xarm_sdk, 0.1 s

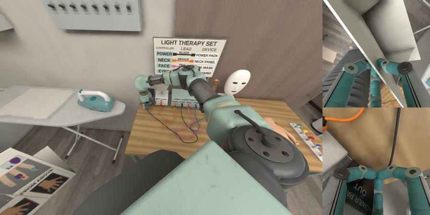R 610 -276 883, 13 -10 -99, 28 96 -7, 3, tips 0 -8 133, 9 5 131, -5 8 133. L 344 426 1167, 4 1 -100, 94 34 4, 0, tips 0 9 145, 5 -4 145, -5 -4 145. Base. Head -35 48. Camera 87 -41 1483, 55 -39 -74, -57 -82 0
right.set_servo_cartesian([610.3, -275.6, 883.4, -176.2, 8.6, 164.3])
right.set_gripper_position(16)
right.move_thumb(0.0, -7.7, 133.2)
right.move_index(8.8, 5.4, 130.5)
right.move_middle(-5.4, 8.3, 132.8)
left.set_servo_cartesian([343.8, 425.9, 1166.7, 177.8, 0.3, 109.8])
left.set_gripper_position(0)
left.move_thumb(0.0, 8.8, 145.4)
left.move_index(4.8, -4.3, 145.3)
left.move_middle(-4.8, -4.4, 145.2)
base.move(0.0, 0.0, 0.0)
head.move(-35.1, 48.0)

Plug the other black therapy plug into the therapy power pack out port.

right.set_servo_cartesian([612.9, -279.5, 885.2, -175.9, 9.2, 164.2])
right.set_gripper_position(0)
right.move_thumb(0.0, -4.2, 130.6)
right.move_index(6.1, 3.6, 129.6)
right.move_middle(-1.8, 1.1, 128.9)
left.set_servo_cartesian([344.8, 425.4, 1167.5, 177.6, 0.2, 109.9])
left.set_gripper_position(176)
left.move_thumb(0.0, -14.9, 129.7)
left.move_index(-22.6, 13.6, 119.9)
left.move_middle(22.6, 13.5, 119.9)
